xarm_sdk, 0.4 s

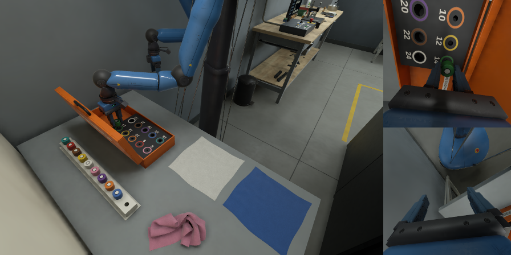R 190 -211 132, 0 0 -100, 0 100 0, 94. L 495 124 99, 0 0 -100, 91 42 0, 31. Base. Camera 474 871 701, -33 -64 -69, -90 43 4
right.set_servo_cartesian([190.5, -210.6, 132.0, -180.0, 0.0, -180.0])
right.set_gripper_position(850)
left.set_servo_cartesian([495.2, 124.1, 98.5, 179.8, 0.0, 115.1])
left.set_gripper_position(279)
base.move(0.0, 0.0, 0.0)

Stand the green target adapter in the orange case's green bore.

right.set_servo_cartesian([190.2, -210.7, 132.3, -180.0, 0.0, -180.0])
left.set_servo_cartesian([494.8, 123.6, 90.7, 179.8, -0.1, 115.1])
left.set_gripper_position(0)
base.move(0.1, 0.0, 0.0)
